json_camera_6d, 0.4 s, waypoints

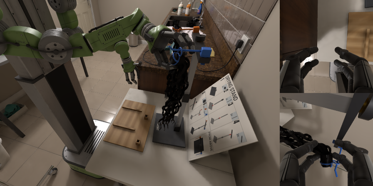R 127 -104 396, 55 70 -46, 37 -70 -61, 41, tips 18 -28 147, 18 29 146, -18 22 146, -18 -23 145. L -36 -91 903, 28 71 64, -28 70 -66, 40, tips 19 28 147, 18 -28 147, -18 -28 147, -18 28 147. Base. Camera 650, 0 -76 -65
{"right": {"position": [0.127, -0.104, 0.396], "rotation": [0.746, -0.162, 0.646, 0.374, -0.700, -0.608], "gripper": 0.041, "thumb": [0.018, -0.028, 0.147], "index": [0.018, 0.029, 0.146], "middle": [-0.018, 0.022, 0.146], "ring": [-0.018, -0.023, 0.145]}, "left": {"position": [-0.036, -0.091, 0.903], "rotation": [0.921, -0.005, -0.390, -0.275, 0.701, -0.658], "gripper": 0.040, "thumb": [0.019, 0.028, 0.147], "index": [0.018, -0.028, 0.147], "middle": [-0.018, -0.028, 0.147], "ring": [-0.018, 0.028, 0.147]}, "base": [0.000, 0.000, 0.000]}

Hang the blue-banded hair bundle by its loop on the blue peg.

{"right": {"position": [0.127, -0.104, 0.396], "rotation": [0.746, -0.161, 0.646, 0.374, -0.701, -0.607], "gripper": 0.040, "thumb": [0.018, -0.028, 0.147], "index": [0.018, 0.028, 0.146], "middle": [-0.018, 0.029, 0.146], "ring": [-0.018, -0.030, 0.146]}, "left": {"position": [-0.037, -0.091, 0.904], "rotation": [0.920, -0.005, -0.391, -0.275, 0.701, -0.658], "gripper": 0.040, "thumb": [0.019, 0.028, 0.147], "index": [0.018, -0.028, 0.147], "middle": [-0.018, -0.028, 0.146], "ring": [-0.018, 0.028, 0.147]}, "base": [0.000, 0.000, 0.000]}
